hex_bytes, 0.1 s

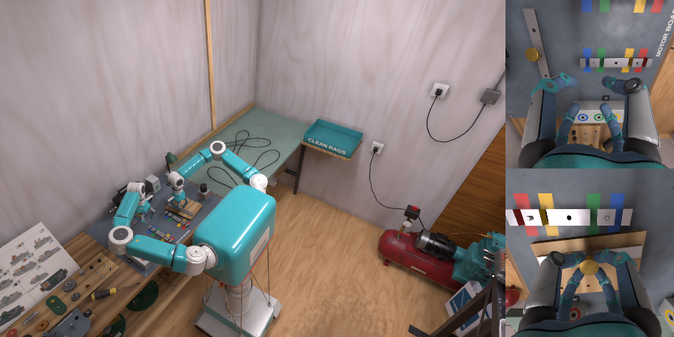R -387 1312 1159, -3 100 -3, -21 2 98, 22, tips 0 -17 123, 17 0 122, 0 18 123, -19 0 122. L -531 1234 1001, 1 100 -1, 98 0 22, 50, tips 0 32 124, 33 0 124, 0 -32 123, -32 0 123. Base. Camera 2226, 2 65 76, 100 -4 0

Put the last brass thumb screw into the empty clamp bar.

800800800800800800D228007D780D82880080D8068358147CA8008138008008008008008009A2800800800800800800800800800800800800800800800
